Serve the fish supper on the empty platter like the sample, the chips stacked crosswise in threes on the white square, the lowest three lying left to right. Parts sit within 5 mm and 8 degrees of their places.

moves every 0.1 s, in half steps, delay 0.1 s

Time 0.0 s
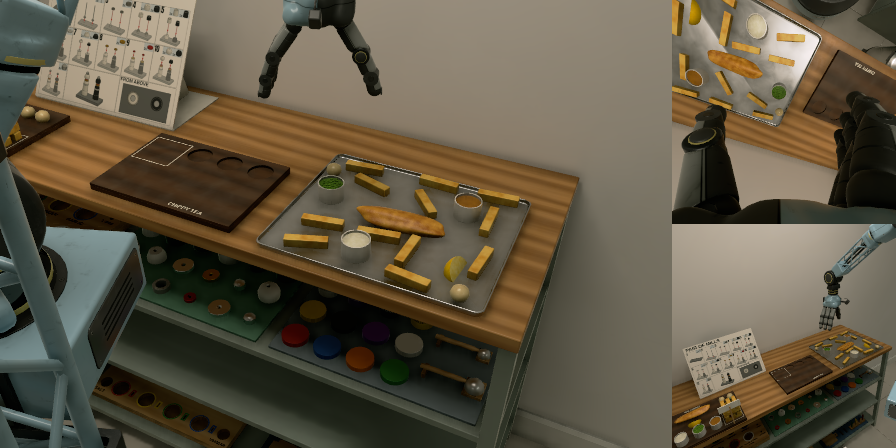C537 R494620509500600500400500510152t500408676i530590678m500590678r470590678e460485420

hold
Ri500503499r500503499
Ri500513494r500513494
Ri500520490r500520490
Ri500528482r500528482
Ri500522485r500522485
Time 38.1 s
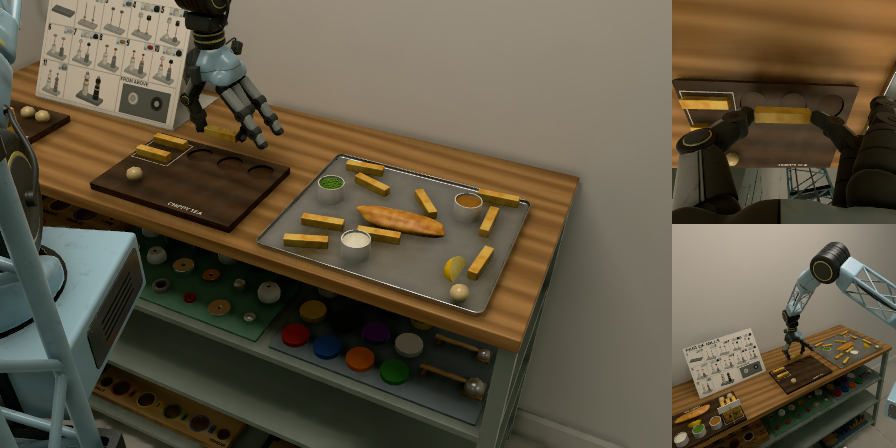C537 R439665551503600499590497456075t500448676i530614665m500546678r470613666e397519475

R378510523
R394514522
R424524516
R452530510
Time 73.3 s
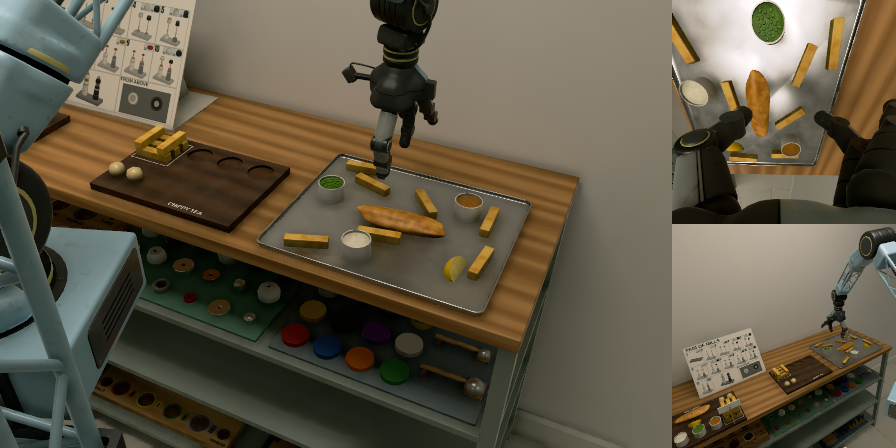C537 R531656512501600503543497590086t500444676i530624657m500553678r470624657e468509450

R625512453
R623520455
R620526457
R608538460
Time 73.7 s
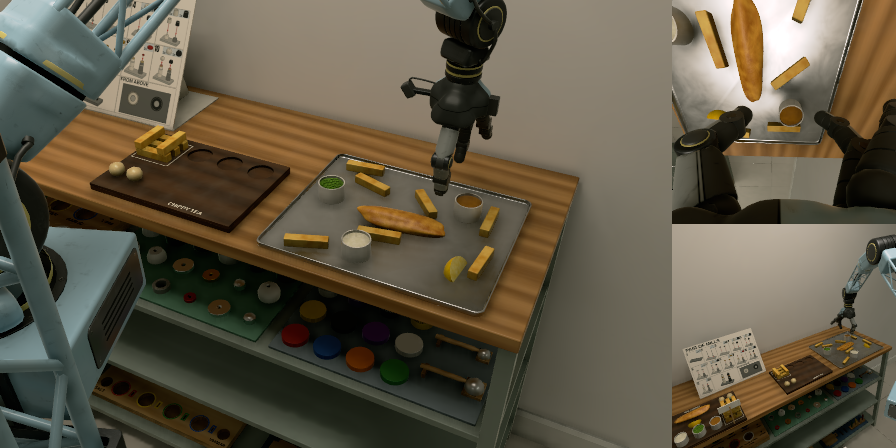C537 R556660503500600503543498590086t500444676i530624657m500553678r470624657e483517446

R591548467
R557556477
R528554488
R506534498
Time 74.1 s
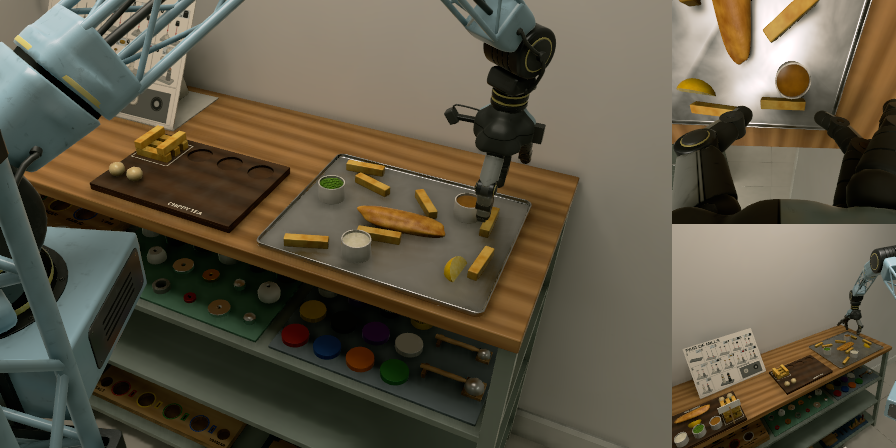C537 R572669497500600503543498590086t500444676i530624657m500553678r470624657e495529444

R500512500
hold
hold
hold
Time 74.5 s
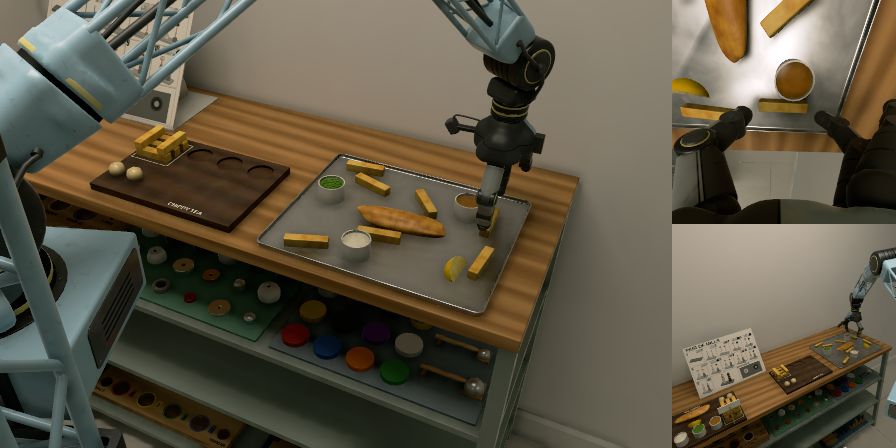C537 R573672496501600503543497590086t500444676i530624657m500553678r470624657e497532444

R500516500
R502530499500502500500
R502538499
R500530500
R497522499
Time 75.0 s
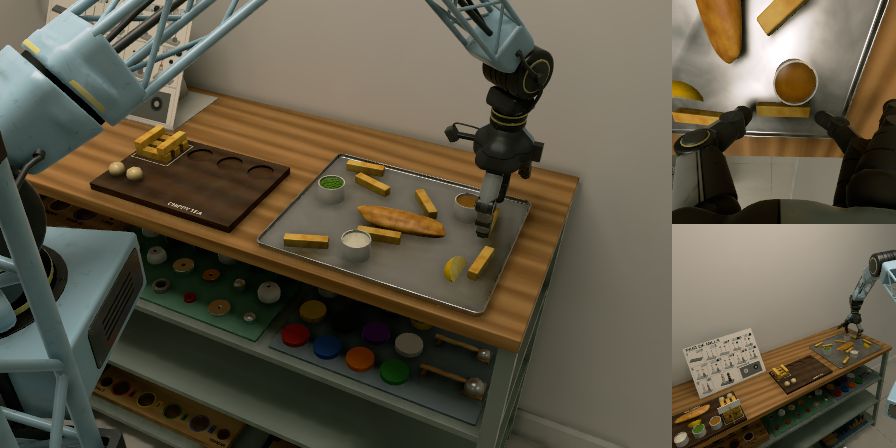C537 R573677496501600503544497590086t500444676i530624657m500553678r470624657e498535445

R500514500
hold
R500502500
hold
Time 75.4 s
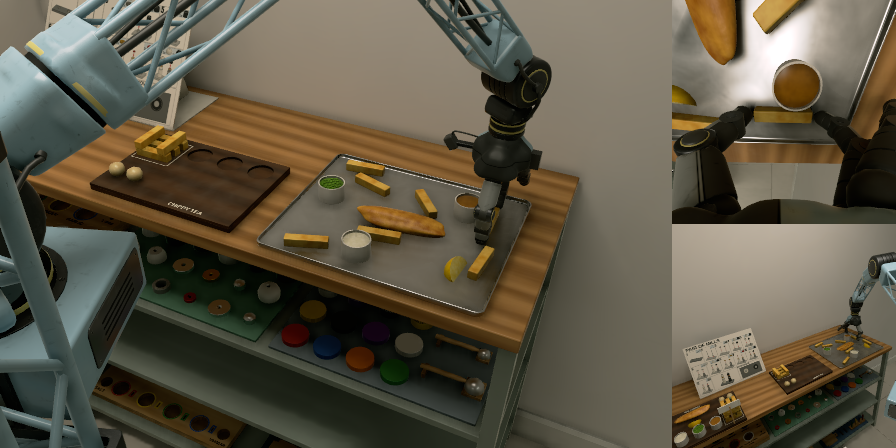C537 R573680496501600503544497590086t500444676i530624657m500553678r470624657e499537446

hold
R500500500t500503500m500496500
Rt500505500m500495500
Rm500495500
Rt500505500m500495500
Rt500505500m500495500
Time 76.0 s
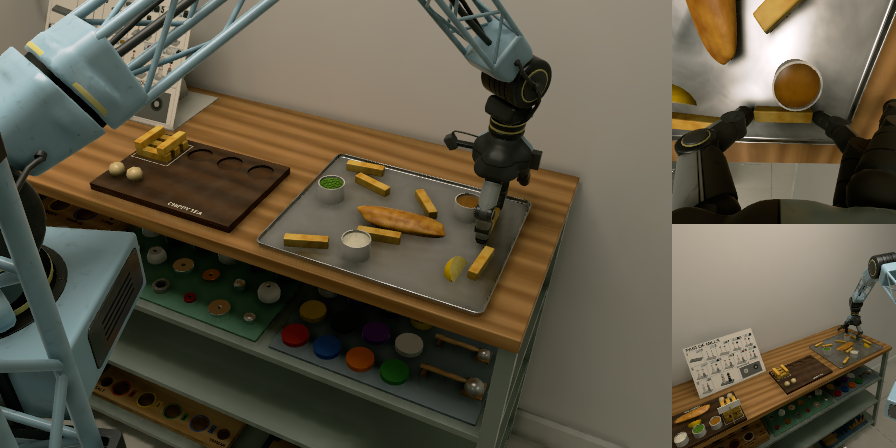C537 R573680496501600502543497590079t500447676i530624657m500549678r470624657e499537446

Rt500501500m500499500
Rt500502500i500497503m500497500r500498501
R500496500i500494505r500496503
R500478500t500503500i500493506m500496500r500496503
R496454501r500499501
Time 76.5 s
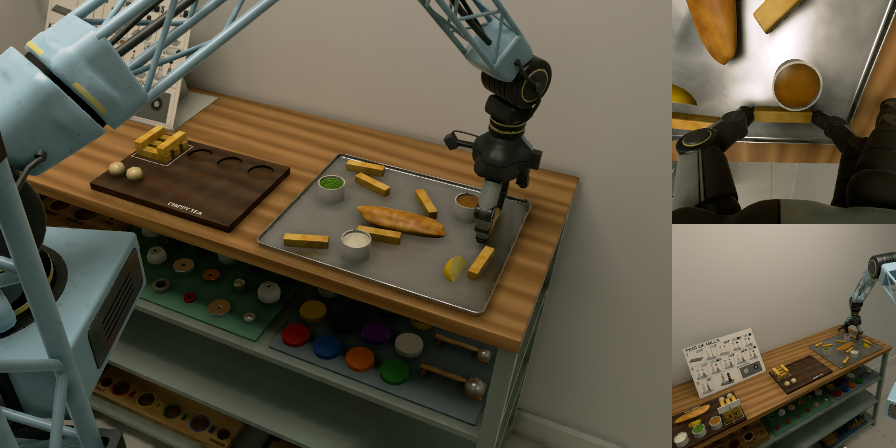C537 R573680496501600503543497590077t500448676i530621660m500548678r470618663e499537446

R483426507i500494504
R464410514m500496500r500503498
R431414526t500503500i500496503
R402430536
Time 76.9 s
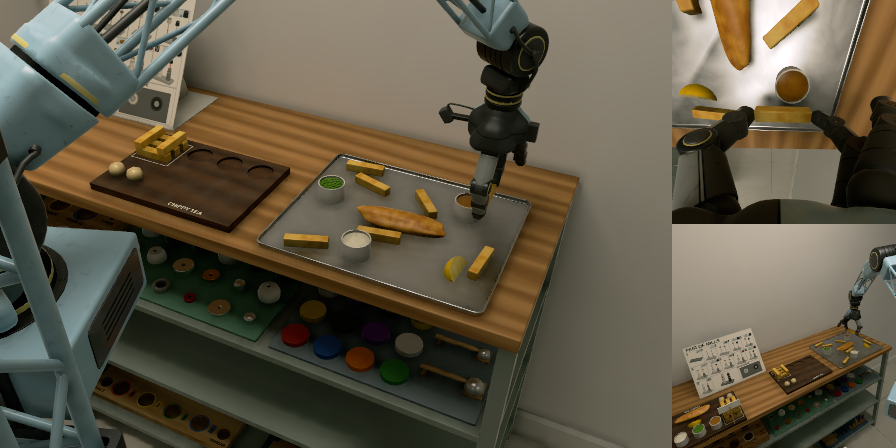C537 R568665498501600503543497590076t500448676i530614665m500547678r470618663e494527444

R383452544
R378464547
R375476546
R373482548
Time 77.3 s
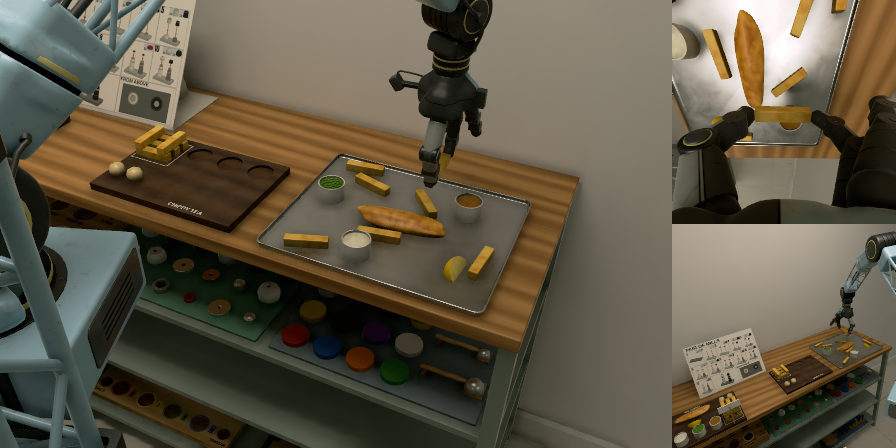C537 R545656507502600503543496590075t500448676i530613666m500547678r470618663e479514446

R373490548
R373494548
R373496548
R372496549
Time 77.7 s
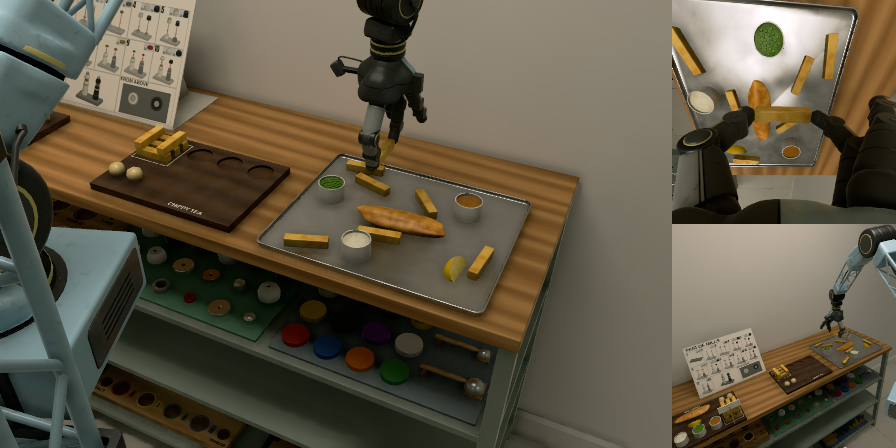C537 R520654516501600503544497590075t500448676i530613666m500547678r470618663e465507450

R372498549
R372500546
R373500548
R372500546
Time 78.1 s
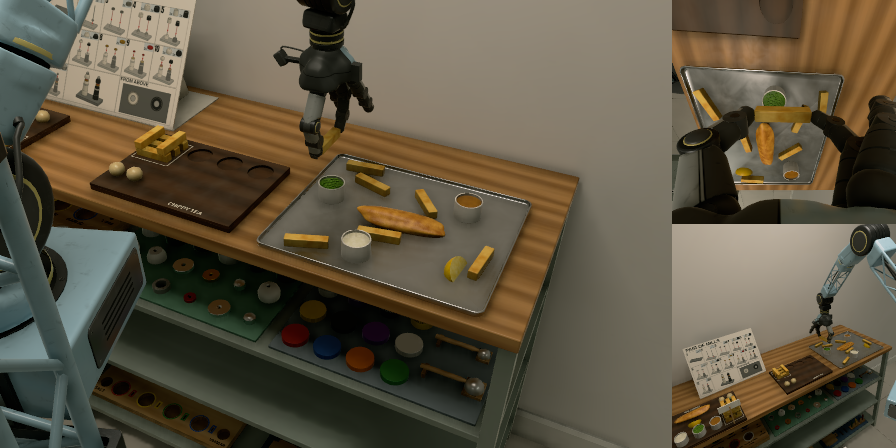C537 R494654525501600503544497590075t500448676i530613666m500547678r470618663e451503455

R372500549
R373500548498502501500
R373500548e422502523
R373500548
